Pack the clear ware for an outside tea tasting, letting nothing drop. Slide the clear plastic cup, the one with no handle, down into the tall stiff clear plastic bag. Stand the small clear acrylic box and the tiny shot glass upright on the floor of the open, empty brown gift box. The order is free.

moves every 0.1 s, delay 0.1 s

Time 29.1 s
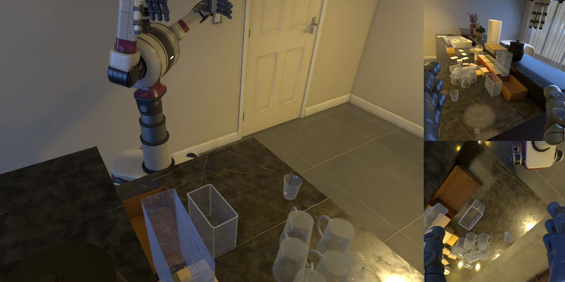C535 R456558475500600500526500597126t500425645i523574647m500574647r477574647e432540540 L502576599504507400400496496126t500576645i523426647m500426647r477426647e485606728

hold
R502501499
R507504497
R517510493500498499500
R530517489500497499500
R542525486500497498500e512504487
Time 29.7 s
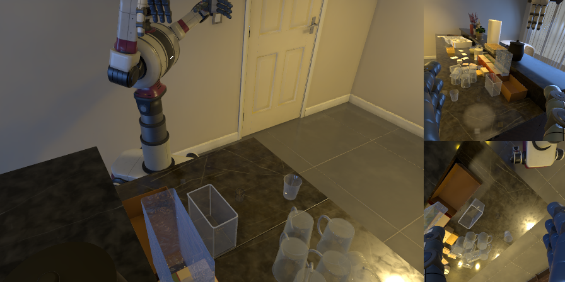C535 R461561473501600500524500597126t500425645i523574647m500574647r477574647e436541538 L502576599504507400400496496126t500576645i523426647m500426647r477426647e485606728

R554534485500496496500e514505483
R563542486501496494500e518507481
R573551489503497492500e523511477
R582559495506498490500e525514474
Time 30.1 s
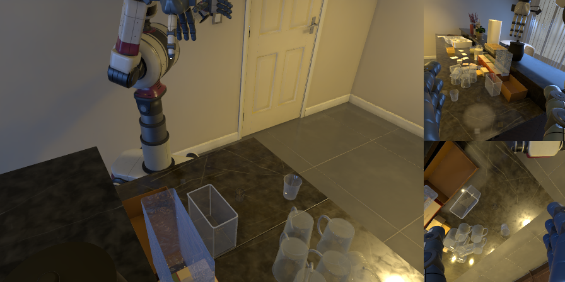C535 R485576467506600502519497598126t500425645i523574647m500574647r477574647e443545529 L502576599504507400400496495126t500576645i523426647m500426647r477426647e485606728

R588566503508499488500e526517472
R591570512511502486500e526519471
R592572523514505484500e526523470
R590571533518509483500e525526469
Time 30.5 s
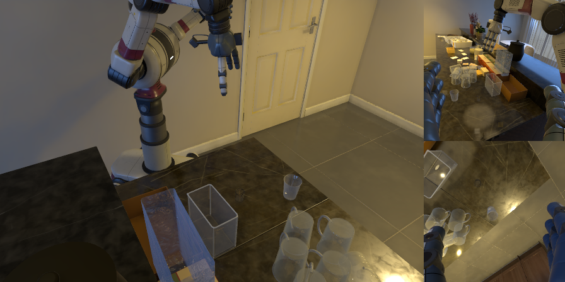C535 R522604469522596515518481596126t500425645i523574647m500574647r477574647e455554516 L502576599504507400400496495126t500576645i523426647m500426647r477426647e485606728

R586568541523513484500e524530468
R581561545526518484500e522532468
R574553545529523486500e519535468
R567544542532526488500e515537468
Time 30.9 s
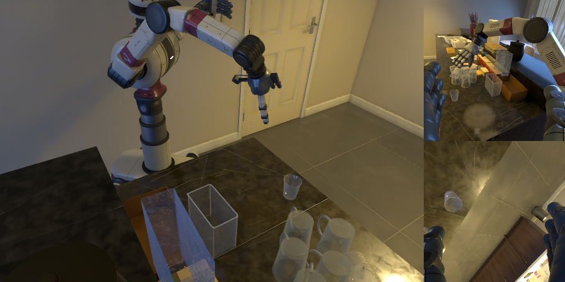C535 R558632487547580537530446579126t500425645i523574647m500574647r477574647e466568503 L502577599504507400400496495126t500576645i523426647m500426647r477426647e485606728

R559535536535529491500e512539467
R551527526537532494500e509540468
R544522515537534497500e505540469
R536519503537535500500e502540470
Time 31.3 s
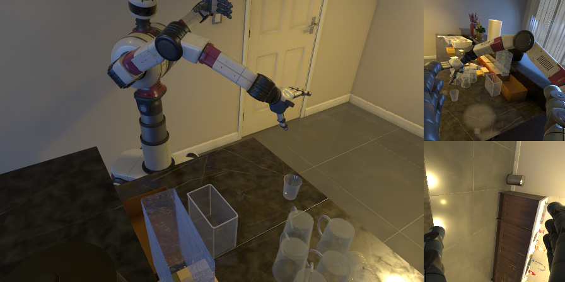C535 R583645500572553545546415526126t500425645i523574647m500574647r477574647e471585491 L502577599504507400400496495126t500576645i523426647m500426647r477426647e485606728

R528517493537535503500e499539472
R520517484536533505500e496538474
R513516477534532506500e493536475
R507517473532530507500e493534478
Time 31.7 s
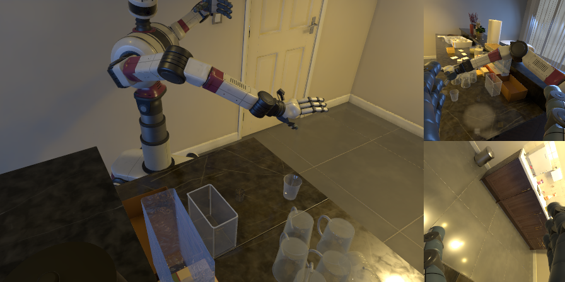C535 R595653496588538528547423458126t500425645i523574647m500574647r477574647e470600481 L502576599504507400400496495126t500576645i523426647m500426647r477426647e485606728

R502518472530528508500e492531481
R498517473527525508500e491527483
R495517474523521508500e490524486
R494513476519518506500e490520488
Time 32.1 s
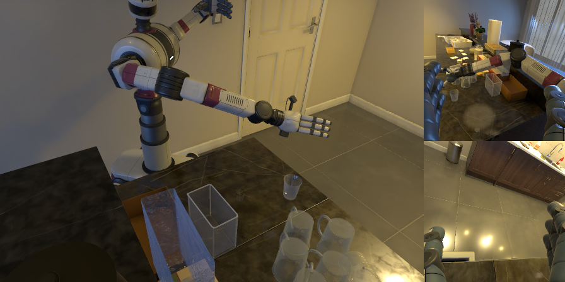C535 R595660484591541509529455416126t500425645i523574647m500574647r477574647e467610475 L502576599504507400400496496126t500576645i523426647m500426647r477426647e485606728

R493513481516514506500e493516491
R494510485512511504500
R496507490509508503500
R497503494505505502500
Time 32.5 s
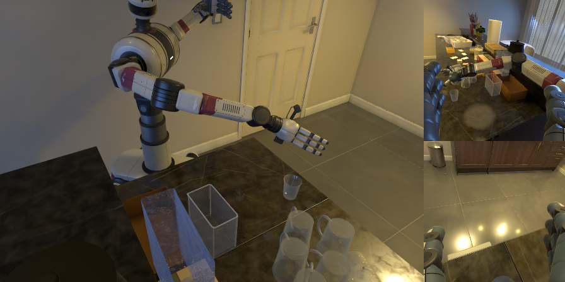C535 R592665476589546501513476404126t500425645i523574647m500574647r477574647e464616472 L503577599504507400400496496126t500576645i523426647m500426647r477426647e485606728

hold
hold
hold
R497504498501503502500t500505500i500495500m500495500r500495500
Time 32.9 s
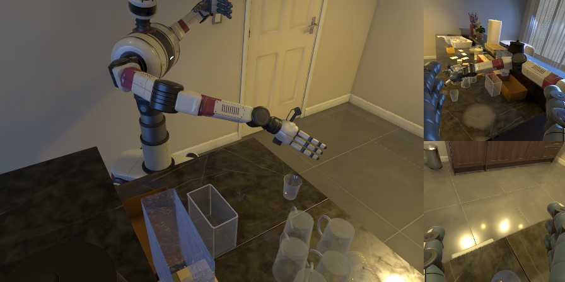C535 R591666475588547500511479403126t500425645i523574647m500574647r477574647e464616472 L502576599504507400400496496126t500576645i523426647m500426647r477426647e485606728

R493508496503506505500
R489513495505510508500i500496500m500496500r500496500
R486516494506513510500t500503500i500496500m500496500r500496500
R482520492507516512500t500503500i500496500m500496500r500496500e500503499
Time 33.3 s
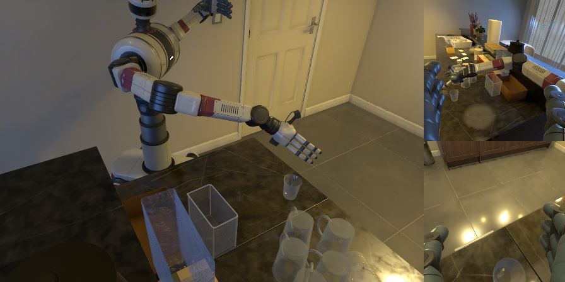C535 R587671473582556492499486401120t500430645i523568647m500568647r477568647e463616471 L502576599504507400400496496126t500576645i523426647m500426647r477426647e485606728

R480523490508519514500t500503500e501502501
R480524490509519514500t500501500i500501500m500501500r500501500e504501503
R481523491509518514500t500505501i500498500m500498500r500498500e507500505
R484520492508516512500t500501500i500499500m500499500r500499500e506501505
